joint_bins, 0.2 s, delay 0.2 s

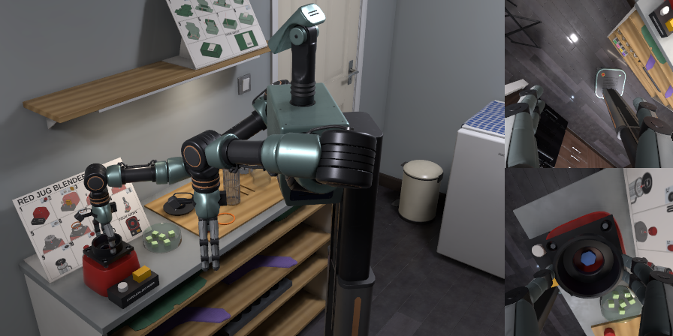R joints 53 -10 39 -6 -93 70, 655 -136 152, 0 0 -100, 46 -89 0, 88, tips 0 -54 145, 12 51 147, -12 51 147. L joints 13 121 139 -59 77 -48, 315 327 445, 0 0 -100, 0 -100 0, 126, tips 0 75 145, 12 -74 147, -12 -74 147. Torso joints 882. Base. Camera 291 1334 1158, -7 -88 -46, -100 8 -2

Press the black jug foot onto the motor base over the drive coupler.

129 128 125 128 130 128 148 128 128 128 128 128 128 128 128 128 127 130 128 129 126 127 255 128 128 128 128 128 128 128 128 128 128 128 128 128
